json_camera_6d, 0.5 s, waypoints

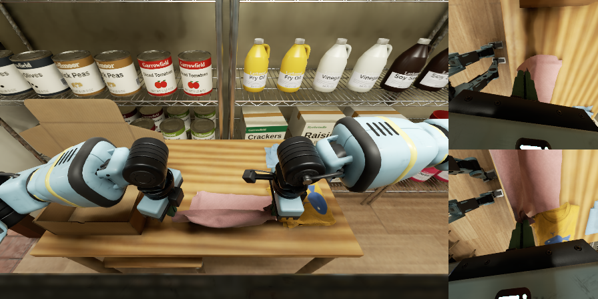R 138 164 469, 0 69 73, 1 -73 69, 2. L -144 166 470, -1 69 73, 27 -70 66, 2. Base. Head 0 44. Camera 1439, 0 -72 -69
{"right": {"position": [0.138, 0.164, 0.469], "rotation": [-1.000, -0.005, 0.008, 0.009, -0.727, 0.686], "gripper": 0.002}, "left": {"position": [-0.144, 0.166, 0.470], "rotation": [-0.963, -0.202, 0.177, 0.268, -0.700, 0.662], "gripper": 0.002}, "base": [0.000, 0.000, 0.000], "head": [0.001, 0.768]}

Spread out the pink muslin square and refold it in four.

{"right": {"position": [0.134, 0.114, 0.462], "rotation": [-1.000, 0.005, 0.017, 0.007, -0.774, 0.633], "gripper": 0.005}, "left": {"position": [-0.148, 0.115, 0.464], "rotation": [-0.963, -0.225, 0.150, 0.270, -0.744, 0.611], "gripper": 0.005}, "base": [0.000, 0.000, 0.000], "head": [0.001, 0.767]}
